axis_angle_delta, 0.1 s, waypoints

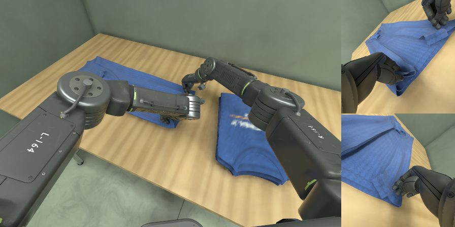R 689 -146 23, 2 0 -100, 64 77 1, 0, tips 11 55 98, 18 39 104, 4 33 102, -11 39 103, -24 41 92. L 539 -56 17, 6 -6 -100, -75 -66 0, 0, tips 11 -34 104, 18 -46 106, 3 -46 105, -11 -44 103, -24 -45 92. Base. Head -6 52. Camera 130 -9 575, 62 -6 -79, -10 -99 0

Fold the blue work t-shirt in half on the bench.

right position: -0.2 -0.4 1.2; rotation: 0.82 -0.57 0.00 2.9; gripper: 2.0; thumb: 0.1 -3.7 0.7; index: 0.1 2.7 0.2; middle: -0.2 3.0 0.4; ring: 0.0 2.5 0.0; little: -0.1 2.4 0.1
left position: -0.3 -0.4 1.4; rotation: 0.62 -0.58 -0.53 3.8; gripper: 3.3; thumb: 0.2 2.1 0.0; index: 0.0 -2.0 -0.1; middle: 0.0 -1.7 0.0; ring: 0.0 -1.7 0.0; little: 0.0 -1.8 0.0
base: 0.0 -0.1 0.1
head: 0.1 0.0
